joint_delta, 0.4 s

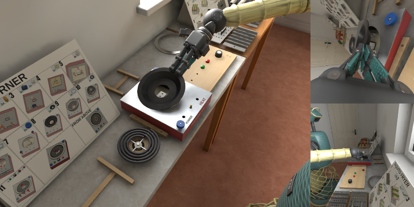R joints 126 70 51 118 -27 -39 22, 653 -206 121, 15 86 -49, -9 -48 -87, 3. Torso joints 466. Camera 355 396 664, 37 -57 -74, -83 -56 1

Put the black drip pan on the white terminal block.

R469507502499484506485497
